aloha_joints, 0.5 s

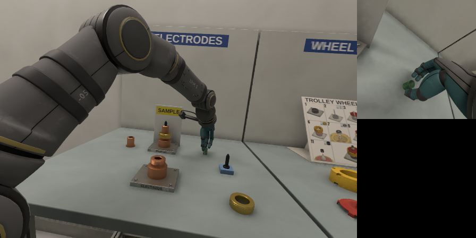R joints 24 35 -5 76 9 32 -9, 587 -257 884, 0 0 -100, 91 -42 0, 29, tips 13 18 105, 20 60 105, 5 60 105. Torso joints 437. Base. Camera -30 -207 1087, 98 11 -17, 12 -99 9
[0.420, 0.617, -0.096, 1.326, 0.163, 0.557, -0.158, 0.36, 0.013, 0.018, 0.105, 0.020, 0.060, 0.105, 0.005, 0.060, 0.105, 0.437, 0.000, 0.000, 0.000]

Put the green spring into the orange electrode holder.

[0.423, 0.624, -0.093, 1.335, 0.166, 0.542, -0.162, 0.24, 0.013, 0.024, 0.105, 0.020, 0.056, 0.105, 0.005, 0.055, 0.105, 0.437, 0.000, 0.000, 0.001]
